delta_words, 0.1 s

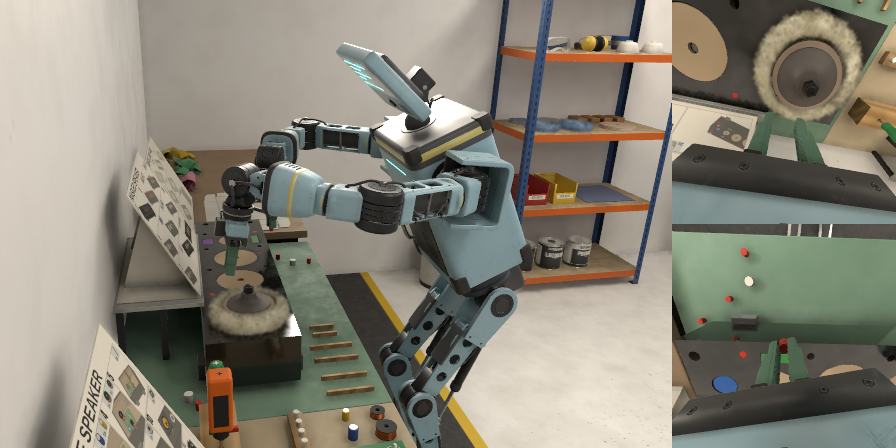R -177 653 1788, 1 100 0, 48 0 -88, 12. L -225 586 1306, -15 99 -4, 24 -1 -97, 30. Base. Camera 835, 1 34 94, 100 -3 0

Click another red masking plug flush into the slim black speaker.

R left 22 down 2 near 43 tipaway 0 close 12 L right 0 B500500500
